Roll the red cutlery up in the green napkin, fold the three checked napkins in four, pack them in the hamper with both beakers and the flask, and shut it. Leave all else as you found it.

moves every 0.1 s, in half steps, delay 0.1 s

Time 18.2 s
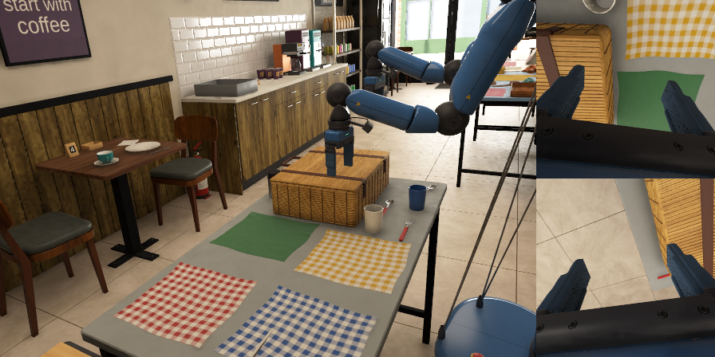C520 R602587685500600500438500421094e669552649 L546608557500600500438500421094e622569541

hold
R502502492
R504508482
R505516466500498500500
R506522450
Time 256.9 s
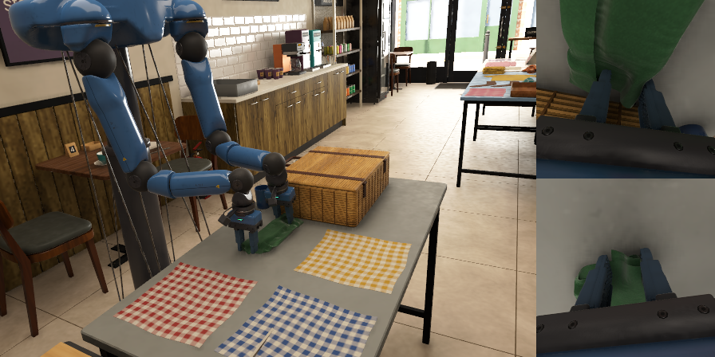C520 R470661535499600500410499545036e393600552 L501660582510598519410500544035e443598630

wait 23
R500500500500500500494 L500500500500500500495
hold
hold
hold
hold
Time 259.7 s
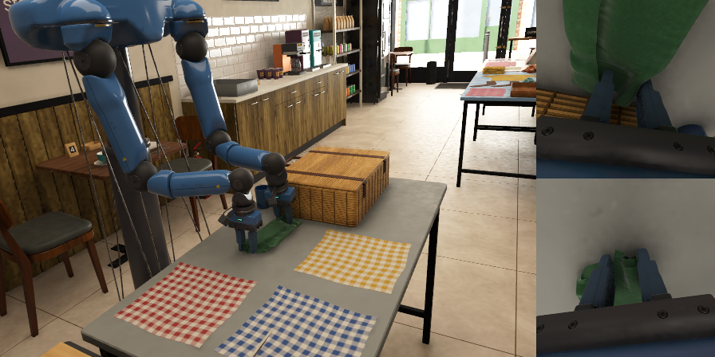C520 R470661535500600500411499545030e393600552 L501660582510598519410500544030e443598630

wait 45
R500500502500500500494 L500500500500500500494
hold
hold
hold
hold
hold
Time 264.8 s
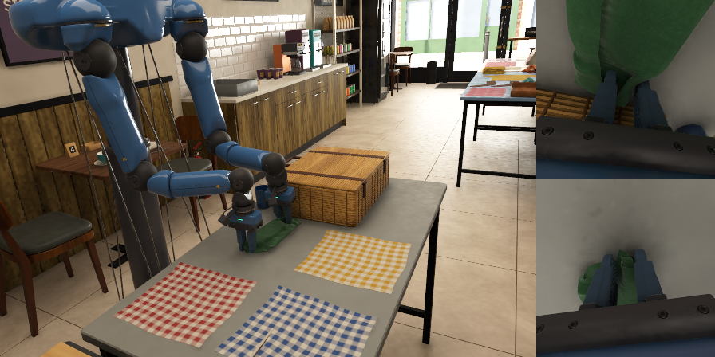C520 R470661535500600500411500545024e393600552 L501660582510598519410500544024e443598630

R500500500500500500495 L500500500500500500494
hold
R500500500500500500497
hold
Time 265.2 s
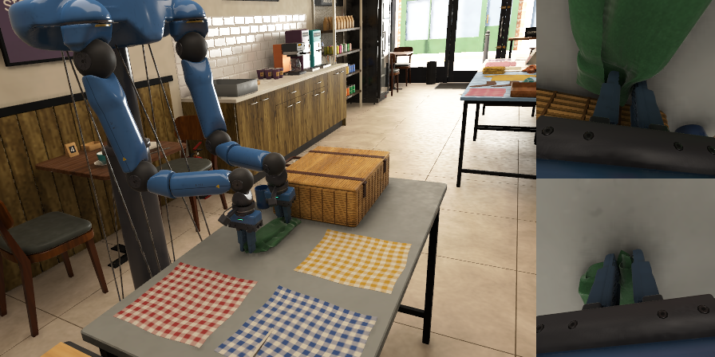C520 R470661535500600500411500545017e393600552 L501660582510598519410500544018e443598630

R500500500500500500496 L500500500500500500495
hold
L500500500500500500497
hold
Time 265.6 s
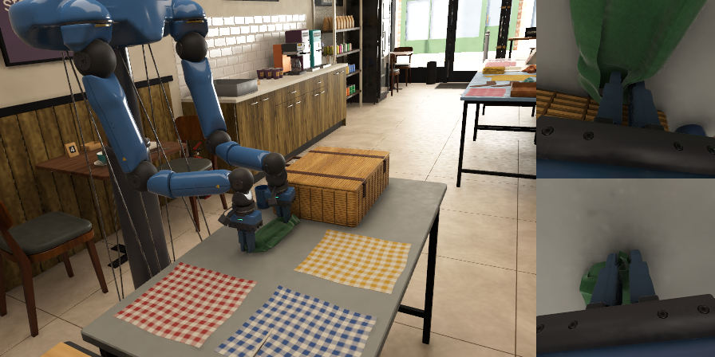C520 R470661535500600500411500545015e392600552 L501660582510598519410500544011e443598630

R500500500500500500493 L500500500500500500494
R500500500500500500493 L500500500500500500494
R500500500500500500495
R500500500500498500495
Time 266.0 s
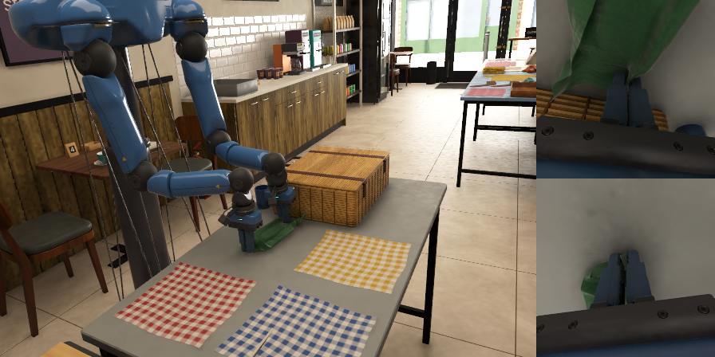C520 R470661535500600500411500545008e392600552 L501660582510598519410500544006e443598630

hold
hold
hold
hold
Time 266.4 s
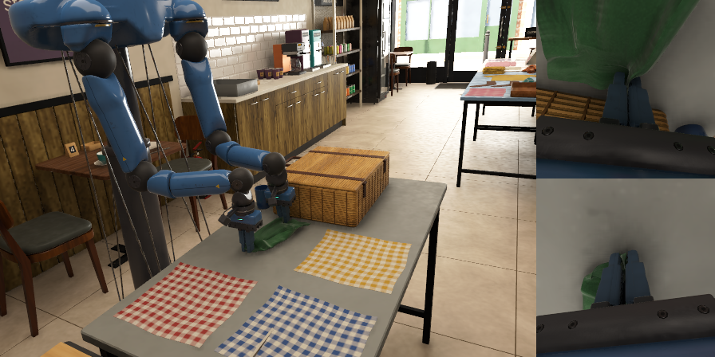C520 R470661535500600500410500544008e392600552 L501660582510598519410500544006e443598630

hold
hold
hold
hold
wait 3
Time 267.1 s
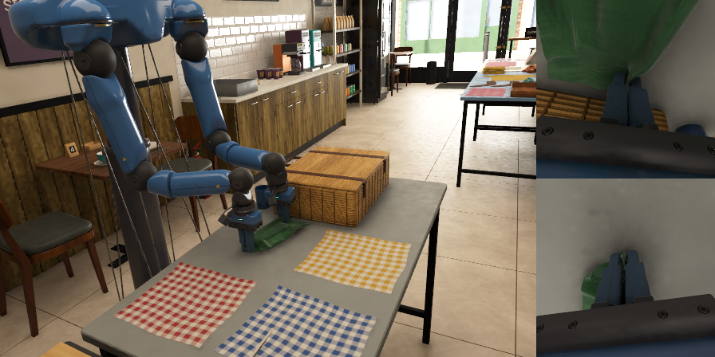C520 R470661535500600500410500544008e392600552 L501660582510598519410500544006e443598630

hold
hold
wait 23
R498496498 L500496500
R499490496 L500490500
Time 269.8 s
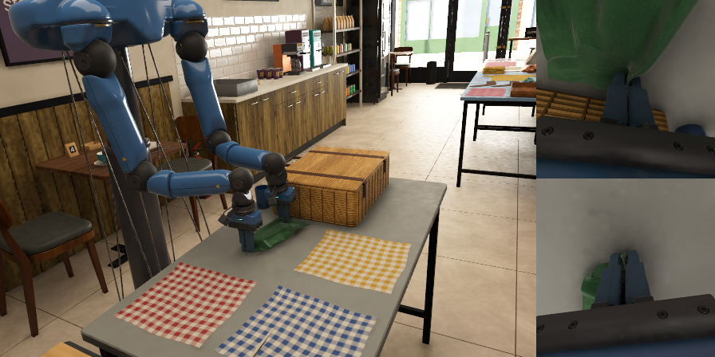C520 R470661535500600500410500544008e392600552 L501660582510598519410500544006e443598630

R499486496 L498488500
R498486498 L498486498500500500490
R497486497 L500486498
R498486498 L500486500
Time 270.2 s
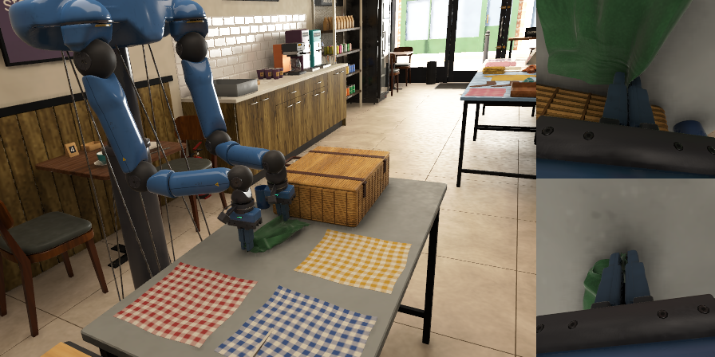C520 R470659534500600500410500544008e392600552 L500658581510598519410500544006e442598630

R498486498 L500486500
R498488498 L500488498
hold
hold
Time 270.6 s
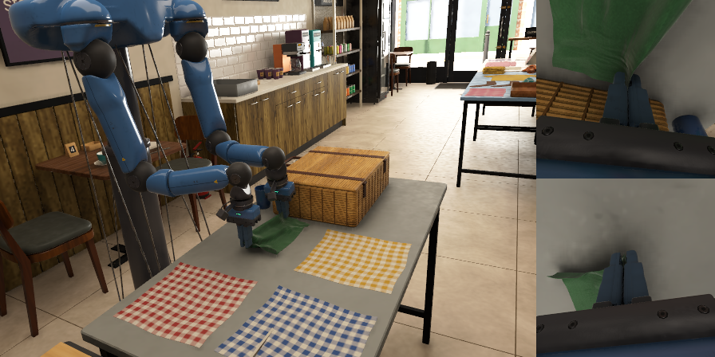C520 R470656534500600500410500544006e392600551 L501655581510598519410500544006e443598630

hold
hold
hold
hold
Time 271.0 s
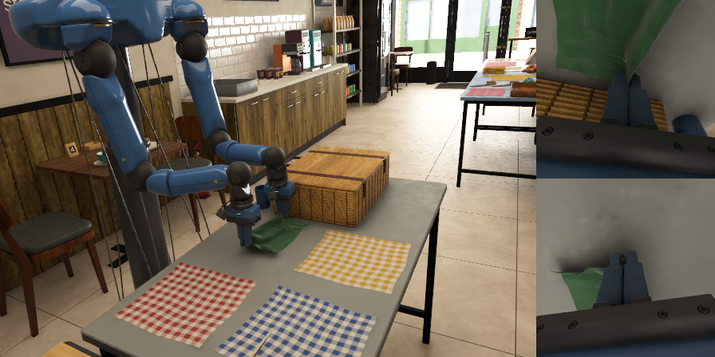C520 R470656534500600500410500544006e392600551 L501655581510598519410500544006e443598630

hold
hold
hold
hold
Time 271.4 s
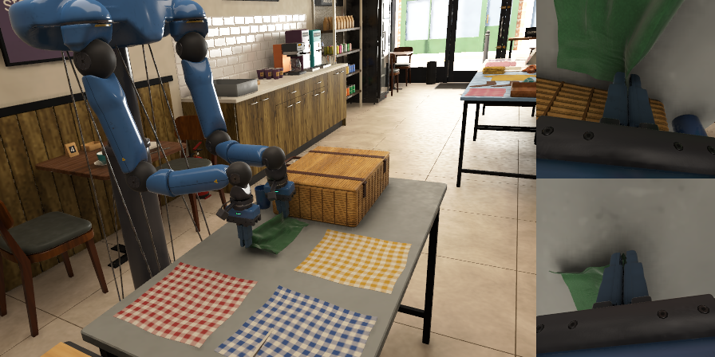C520 R470656534500600500410500544006e392600551 L501655581509598519410500544006e443598630

R500498500500500500490
hold
hold
hold
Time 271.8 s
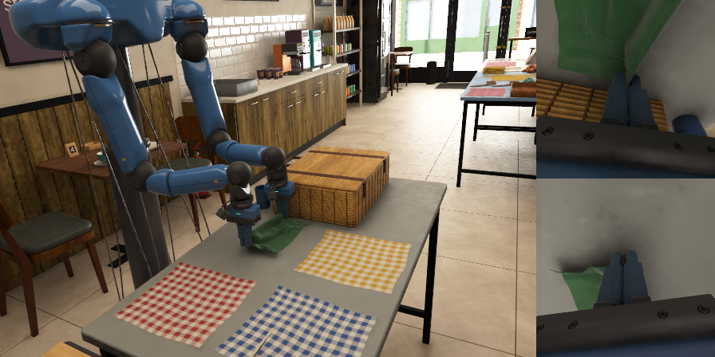C520 R470656534500600500410500544005e392600551 L501655581509598519410500544006e443598630

hold
hold
hold
hold
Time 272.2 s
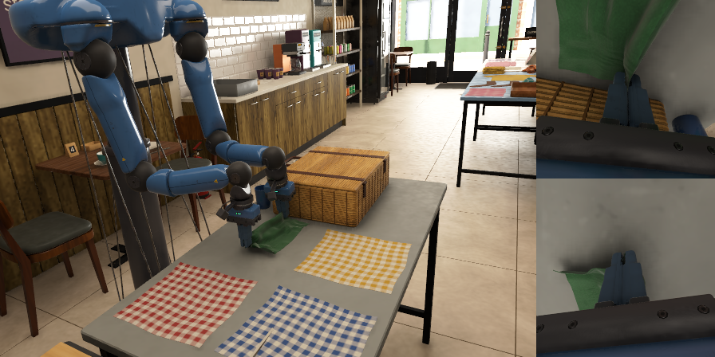C520 R470656534500600500410500544003e392600551 L501655581510598519410500544006e443598630

hold
hold
hold
hold
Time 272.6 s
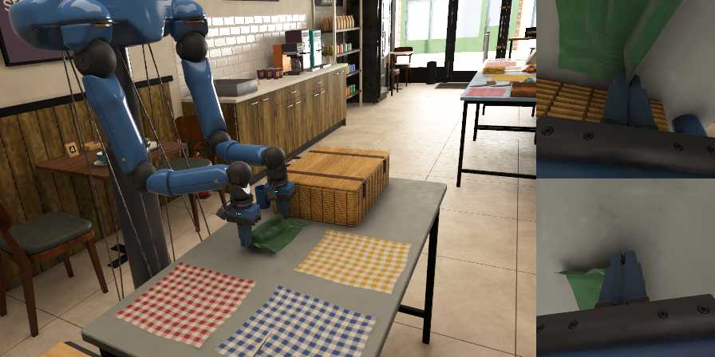C520 R470656534500600500410500544003e392600551 L501655581509598519410500544006e443598630

hold
hold
hold
hold
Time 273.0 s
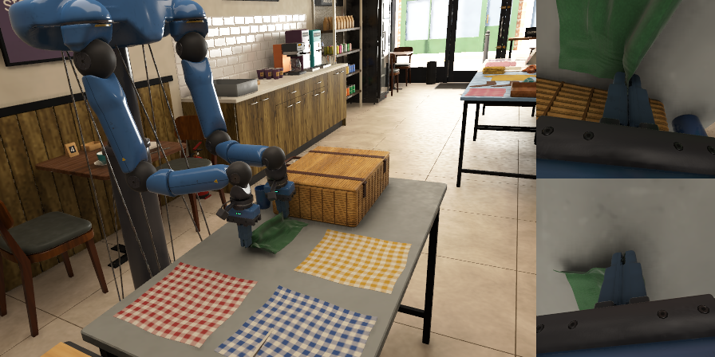C520 R470656534500600500410500544003e392600551 L501655581509598519410500544006e443598630

hold
hold
hold
R498494500 L498494502
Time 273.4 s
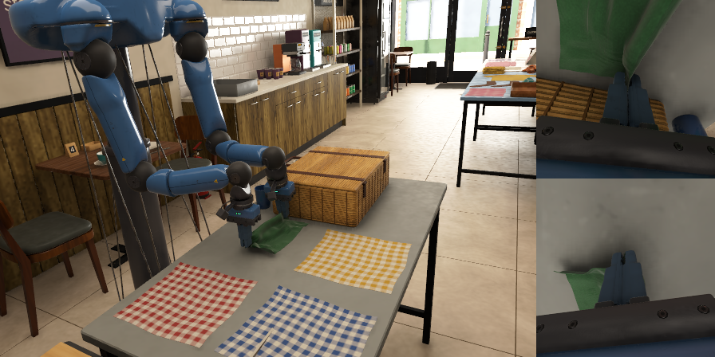C520 R470656534500600500410500544003e392600551 L501655581509598519410500544006e443598630

R497490497 L496488501
R495488497 L496486501
R495486497 L496486499
R495484497 L494486499
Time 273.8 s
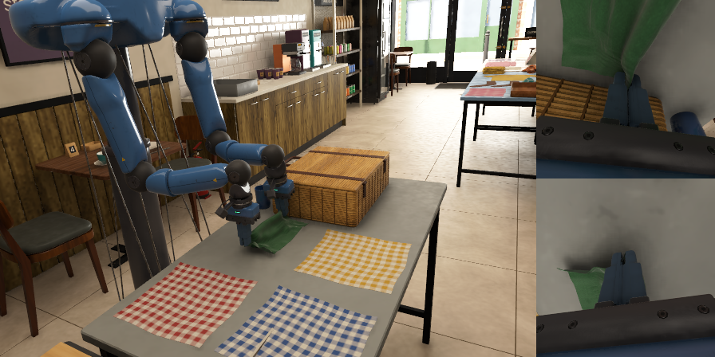C520 R469654533500600500410500544003e392600551 L500653581509598519410500544006e442598631

R497486497 L494486501
R497488497 L496486501
R497488497 L498488500
hold
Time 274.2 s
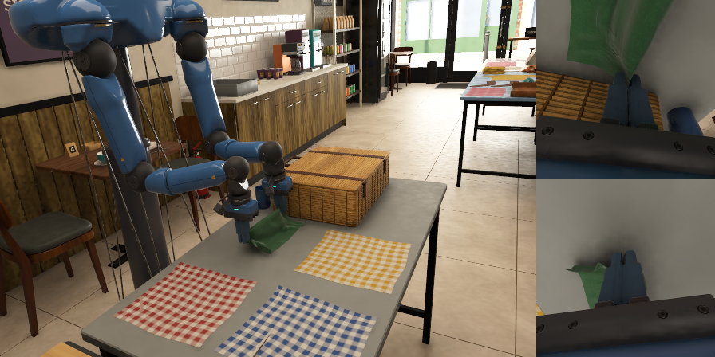C520 R468651532500600500410500544003e391600551 L499650581510598519410500544006e442598631

L500498500
hold
hold
hold
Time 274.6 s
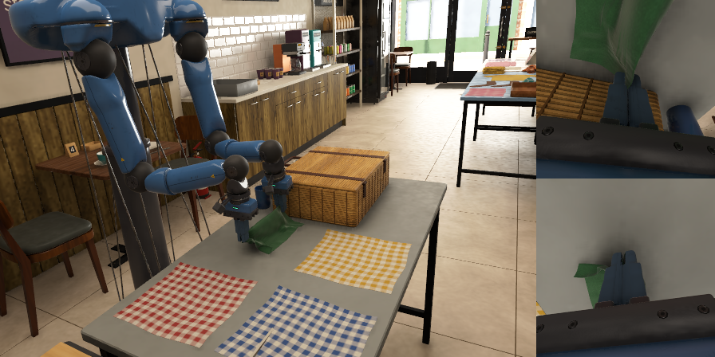C520 R468650532500600500410500544003e391600551 L499649581510598519410500544005e442598631

hold
hold
hold
hold
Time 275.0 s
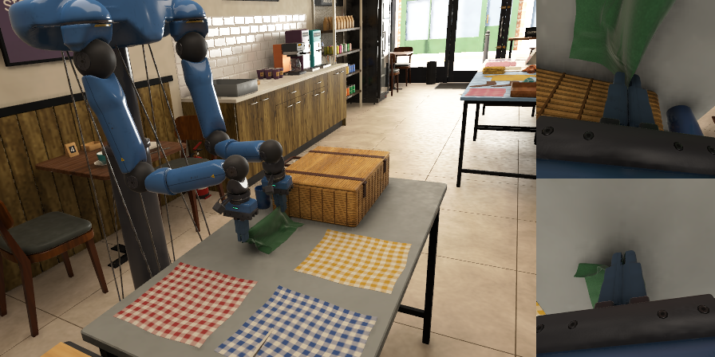C520 R468650532500600500410500544003e391600551 L499649581509598519410500544006e442598631

hold
hold
hold
hold
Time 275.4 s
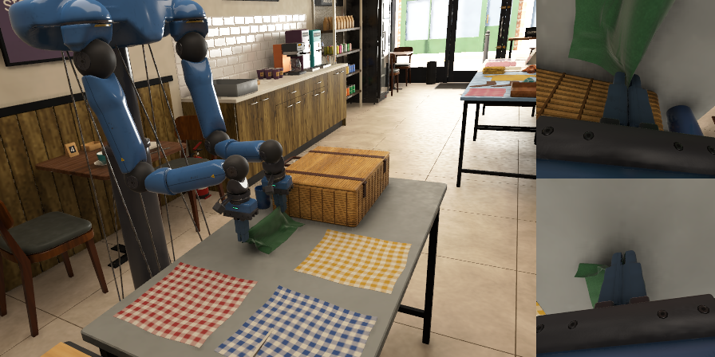C520 R468650532500600500410500544003e391600551 L499649581509598519410500544006e442598631

hold
hold
hold
hold
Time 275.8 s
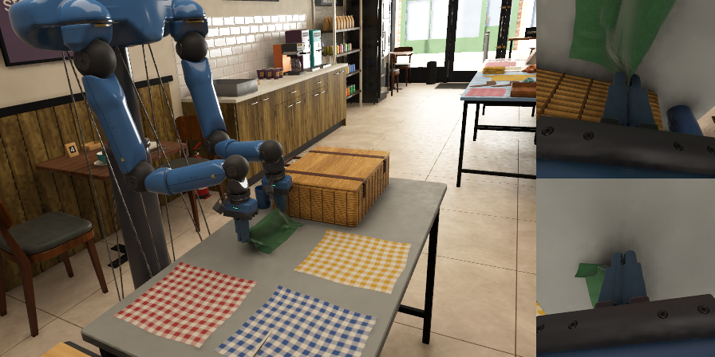C520 R468650532500600500410500544003e391600551 L499649581509598519410500544006e442598631

hold
hold
hold
hold
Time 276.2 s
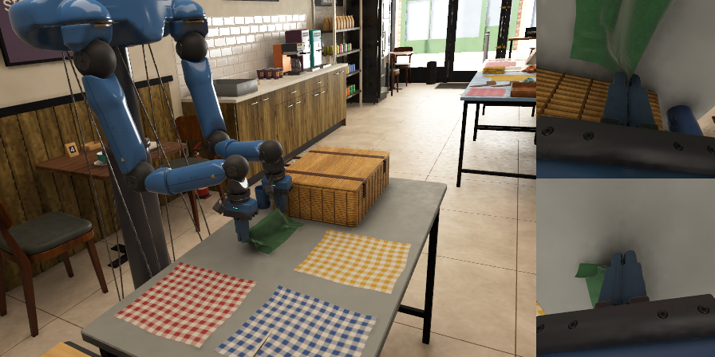C520 R468650532500600500410500544003e391600551 L499649581509598519410500544006e442598631

hold
hold
hold
hold
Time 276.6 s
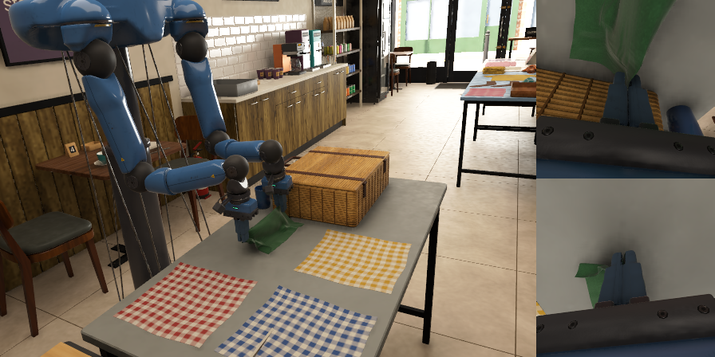C520 R468650532500600500410500544003e391600551 L499649581510598519410500544006e442598631

hold
hold
hold
hold
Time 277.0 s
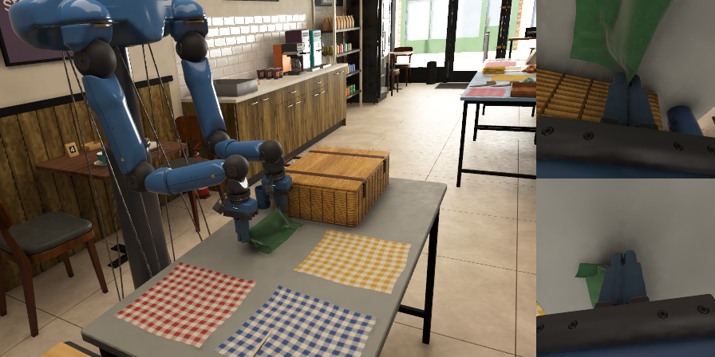C520 R468650532500600500410500544003e391600551 L499649581510598519410500544005e442598631

hold
hold
hold
hold
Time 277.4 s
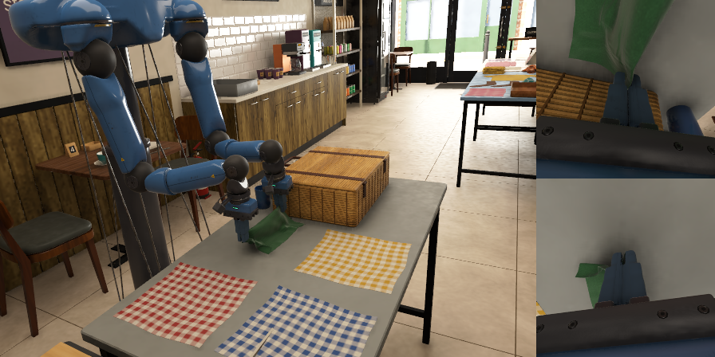C520 R468650532500600500410500544003e391600551 L499649581509598519410500544006e442598631

hold
hold
hold
hold
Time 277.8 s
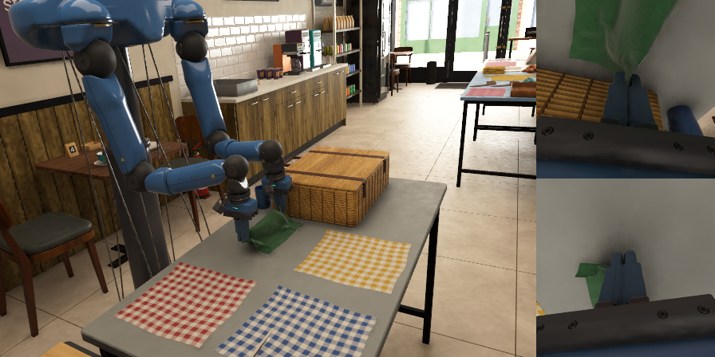C520 R468650532500600500410500544003e391600551 L499649581510598519410500544006e442598631

hold
hold
hold
hold
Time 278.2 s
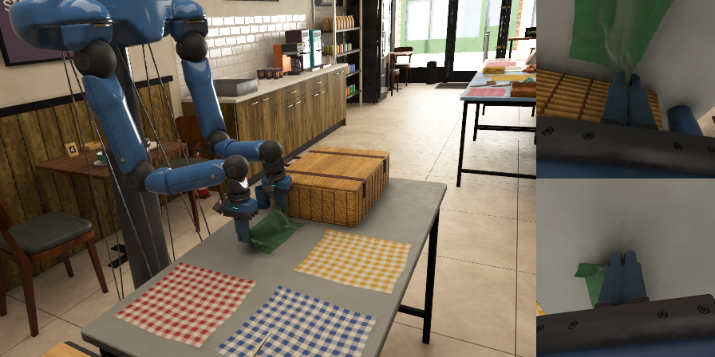C520 R468650532500600500410500544003e391600551 L499649581509598519410500544006e442598631

hold
hold
hold
hold
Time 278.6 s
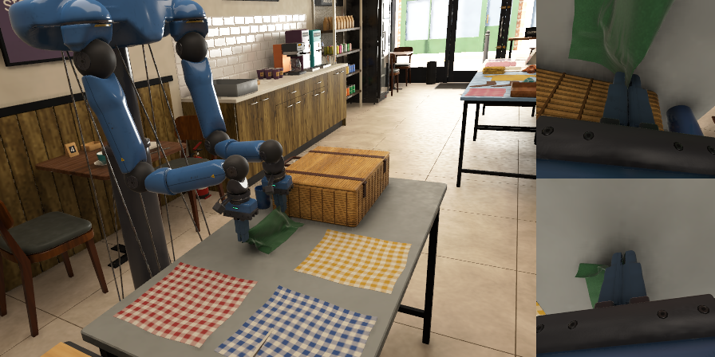C520 R468650532500600500410500544003e391600551 L499649581509598519410500544005e442598631

hold
hold
hold
hold
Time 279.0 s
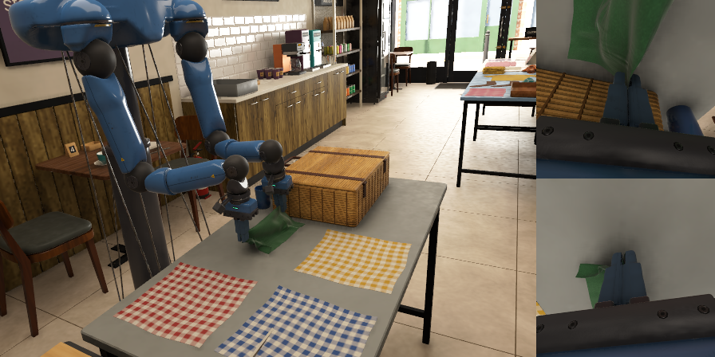C520 R468650532500600500410500544003e391600551 L499649581510598519410500544006e442598631

hold
hold
hold
hold
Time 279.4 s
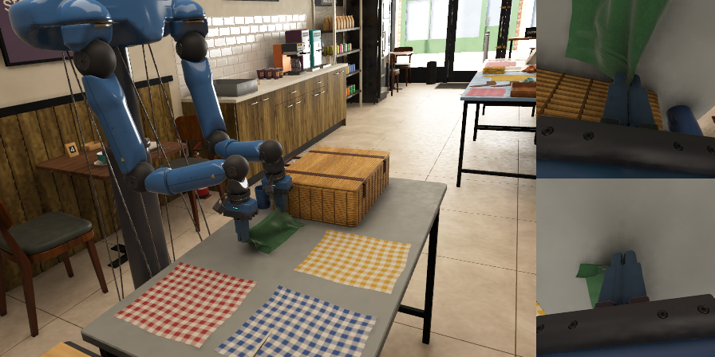C520 R468650532500600500410500544003e391600551 L499649581509598519410500544006e442598631

hold
hold
hold
hold
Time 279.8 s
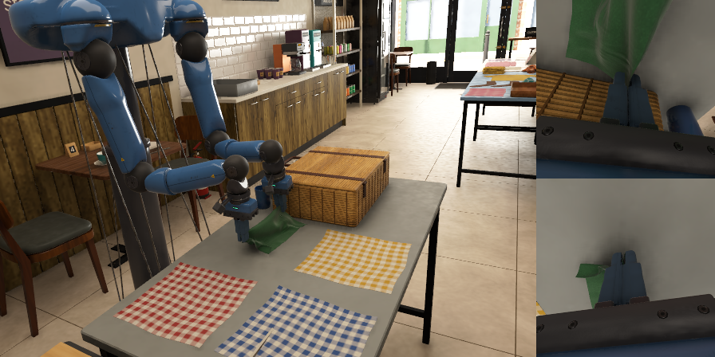C520 R468650532500600500410500544003e391600551 L499649581509598519410500544006e442598631

hold
hold
hold
R493492505 L491494504
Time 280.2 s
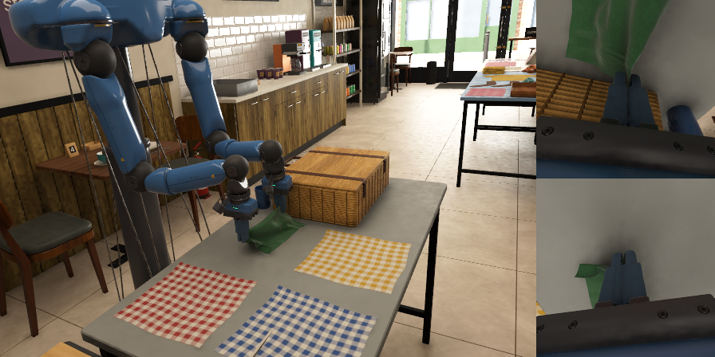C520 R468650532500600500410500544003e391600551 L499649581509598519410500544006e442598631

R484486507 L484488509
R479484510 L479484512
R477484513 L477482512
R477482513 L477482512
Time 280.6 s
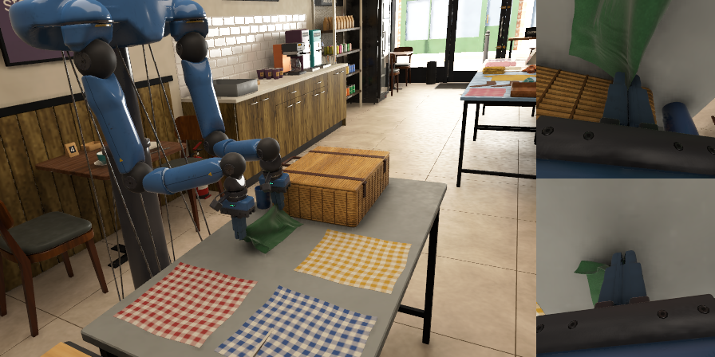C520 R466648534500600500410500544003e389601552 L496647583510598519410500544005e440599633

R477484512 L479484512
R481484512 L479484512
R481484512 L479484512
R479484512 L479484512
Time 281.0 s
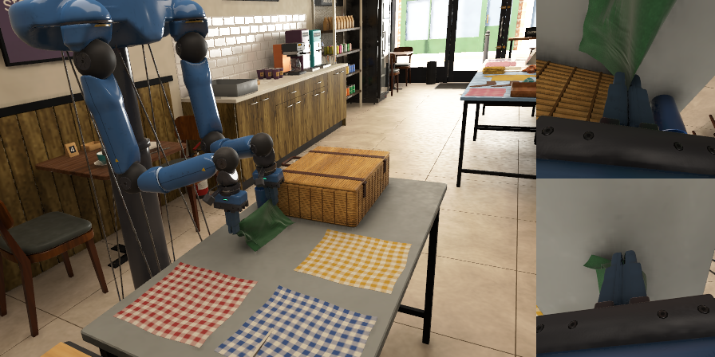C520 R461644536500600500410500544003e384601553 L491644585510598519410500544006e437600636

R477484512 L479484512
R479484510 L481486510
R484486509 L484490509
L491494506
